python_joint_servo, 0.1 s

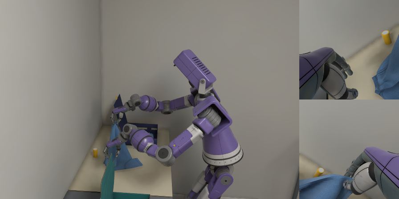R joints 71 30 -44 93 27 -75 38, 631 -141 245, 19 1 -98, 98 5 19, 0, tips 16 41 123, 21 57 125, 4 56 125, -12 51 122. L joints 62 24 -48 88 20 -77 46, 595 115 136, 4 0 -100, -100 -6 -4, 33, tips 15 -23 124, 21 -71 126, 4 -71 125, -12 -72 122. Torso joints 496. Base. Camera 263 1524 1008, 7 -94 -32, -99 -9 4
right.servo_j([1.235, 0.520, -0.775, 1.615, 0.478, -1.311, 0.666])
right.gripper.move(0.000)
right.move_thumb(0.016, 0.041, 0.123)
right.move_index(0.021, 0.057, 0.125)
right.move_middle(0.004, 0.056, 0.125)
right.move_ring(-0.012, 0.051, 0.122)
left.servo_j([1.088, 0.427, -0.832, 1.544, 0.355, -1.337, 0.804])
left.gripper.move(0.033)
left.move_thumb(0.015, -0.023, 0.124)
left.move_index(0.021, -0.071, 0.126)
left.move_middle(0.004, -0.071, 0.125)
left.move_ring(-0.012, -0.072, 0.122)
torso.move(0.496)
base.move(0.000, 0.000, 0.000)

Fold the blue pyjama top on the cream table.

right.move_thumb(0.016, 0.051, 0.119)
right.move_index(0.021, 0.048, 0.122)
right.move_middle(0.004, 0.053, 0.123)
right.move_ring(-0.012, 0.052, 0.122)
left.servo_j([1.082, 0.400, -0.844, 1.507, 0.346, -1.329, 0.806])
left.gripper.move(0.040)
left.move_thumb(0.015, -0.019, 0.124)
left.move_index(0.021, -0.074, 0.126)
left.move_middle(0.004, -0.074, 0.125)
left.move_ring(-0.012, -0.075, 0.122)
